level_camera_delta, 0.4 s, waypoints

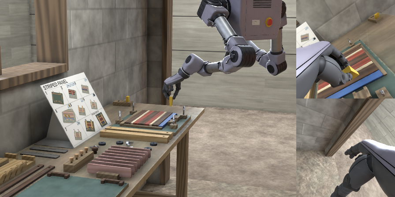R 537 360 2889, 0 100 0, -53 0 85, 96, tips 15 -12 123, 26 105 124, 5 106 125, -16 106 122, -40 102 103. L 123 455 2275, -4 99 13, 95 7 -30, 9, tips 15 -34 124, 21 -59 125, 5 -58 126, -12 -43 55, -28 -40 51. Base. Camera 597, 0 20 98, 100 -1 0

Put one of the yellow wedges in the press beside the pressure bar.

R500500501500500500500t500500500i500500500r500500500 L511540482501500500491t505465483i499518492m500519490r500500500l500501500 B500500500
